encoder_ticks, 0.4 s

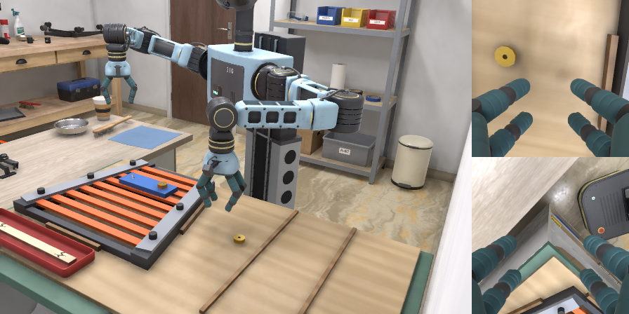R joints 112 64 -93 118 -74 100 75, 400 -240 198, 0 0 -100, -94 34 0, 60, tips 19 -38 131, 19 38 131, -19 37 131, -19 -38 131. L joints 88 87 -86 112 -91 92 -31, 399 410 94, -1 2 -100, 56 -83 -2, 36, tips 19 26 131, 19 -26 131, -19 -25 131, -19 26 131. Torso joints 659. Base. Camera 914 1172 587, -54 -75 -38, -82 57 4
3319,2779,987,3395,1207,3181,2903,60,19,-38,131,19,38,131,-19,37,131,-19,-38,131,3045,3040,1068,3327,1018,3099,1698,36,19,26,131,19,-26,131,-19,-25,131,-19,26,131,659,0,0,2048

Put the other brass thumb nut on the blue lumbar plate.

3319,2778,987,3394,1206,3181,2902,60,19,-38,131,19,38,132,-19,38,131,-19,-38,131,2981,3106,1048,3279,1004,3007,2054,36,19,26,131,19,-26,131,-19,-25,131,-19,25,131,659,0,0,2048
